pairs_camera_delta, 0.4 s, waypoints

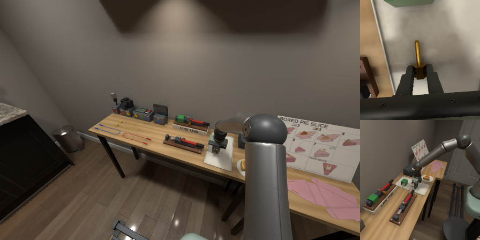R 242 217 825, 0 80 60, 93 22 -30, 21. Camera 687, 0 -80 -60

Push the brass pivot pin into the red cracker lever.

position x=-23 y=-42 z=-31 rotation rx=+0.1 ry=+0.0 rz=+0.0 grip=-11
